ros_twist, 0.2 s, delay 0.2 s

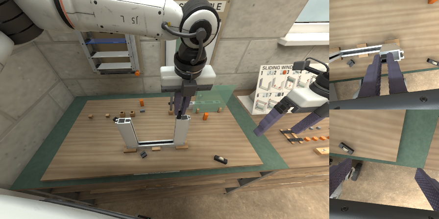R 441 -329 231, 0 0 -100, 24 -97 0, 128. L 437 11 271, 14 3 -99, 24 -97 0, 13. Base. Head 10 46. Camera 150 14 568, 69 12 -72, 18 -98 0

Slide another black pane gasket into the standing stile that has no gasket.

right_twist: {linear: {x: 0.000, y: 0.000, z: 0.000}, angular: {x: 0.00, y: 0.00, z: 0.00}}
right_gripper: {position: 0.128}
left_twist: {linear: {x: 0.002, y: -0.001, z: -0.020}, angular: {x: 0.02, y: 0.00, z: 0.00}}
left_gripper: {position: 0.023}
cmd_vel: {linear: {x: 0.000, y: 0.000}, angular: {z: 0.00}}
head: {pan: 0.00, tilt: 0.00}
